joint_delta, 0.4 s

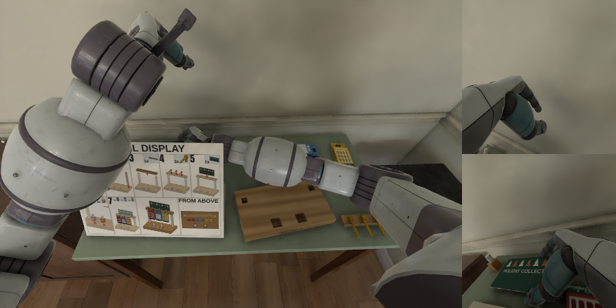R joints 58 39 -57 100 12 -37 107, 789 -45 810, 29 72 -63, 93 -37 1, 61, tips 21 1 154, 21 112 155, 8 54 88. L joints 74 17 -46 128 7 -89 87, 687 -110 1211, 48 -59 -65, -88 -30 -38, 11, tips 22 -36 153, 24 -80 154, 9 -55 93. Torso joints 472. Base. Camera 192 -29 1429, 60 -25 -76, -38 -92 0

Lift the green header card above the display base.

R506582511590534484501485t500511501i501490501m500500494 L500500500500500500500501t500500500i500500500m500500500 B500500500
